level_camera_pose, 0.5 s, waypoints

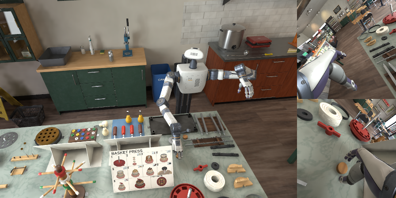R 208 1238 854, 0 100 0, 10 0 -100, 62, tips 15 8 125, 24 85 126, 6 86 126, -10 40 66, -21 39 60. L 767 922 1203, 5 97 -26, -17 26 95, 96, tips 15 12 123, 21 -106 124, 4 -106 125, -13 -107 122, -28 -104 102. Base. Camera 1274, -2 62 78, 100 3 0
R552809464500600500510500400062t500500500i500500500m500500500r500500500l500500500 L692731551505597474483526595096t500500500i500500500m500500500r500500500l500500500 B500500500

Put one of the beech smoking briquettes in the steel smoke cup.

R552814463500600500510500400060t500501500i500498500m500499499r500499500l500501500
